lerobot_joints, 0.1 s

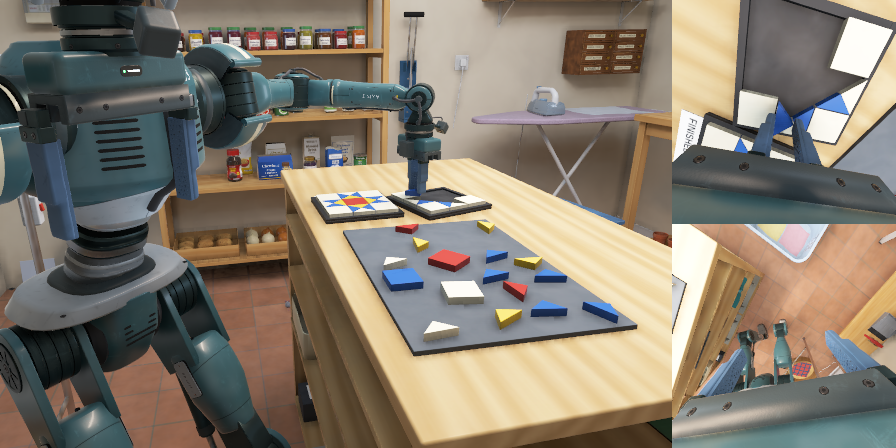R joints 129 55 -101 118 -61 98 -117, 355 -217 253, 0 0 -100, 0 -100 0, 110. L joints 100 110 -102 92 -94 88 42, 244 638 50, 0 0 -100, 87 -50 0, 25. Torso joints 404. Base. Camera 725 -475 376, -51 79 -33, 84 54 -2
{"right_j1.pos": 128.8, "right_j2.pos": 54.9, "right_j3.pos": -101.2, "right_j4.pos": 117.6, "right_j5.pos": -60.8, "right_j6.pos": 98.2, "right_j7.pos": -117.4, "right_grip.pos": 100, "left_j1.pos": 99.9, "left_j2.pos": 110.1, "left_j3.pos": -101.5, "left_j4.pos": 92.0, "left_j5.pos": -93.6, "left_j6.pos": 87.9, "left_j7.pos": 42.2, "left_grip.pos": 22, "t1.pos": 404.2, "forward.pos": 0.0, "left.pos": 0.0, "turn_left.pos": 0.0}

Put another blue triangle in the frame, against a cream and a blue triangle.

{"right_j1.pos": 128.8, "right_j2.pos": 54.9, "right_j3.pos": -101.2, "right_j4.pos": 117.5, "right_j5.pos": -60.8, "right_j6.pos": 98.2, "right_j7.pos": -117.4, "right_grip.pos": 100, "left_j1.pos": 99.7, "left_j2.pos": 110.0, "left_j3.pos": -102.2, "left_j4.pos": 91.8, "left_j5.pos": -93.5, "left_j6.pos": 87.0, "left_j7.pos": 42.2, "left_grip.pos": 16, "t1.pos": 404.2, "forward.pos": 0.1, "left.pos": -0.1, "turn_left.pos": 0.0}
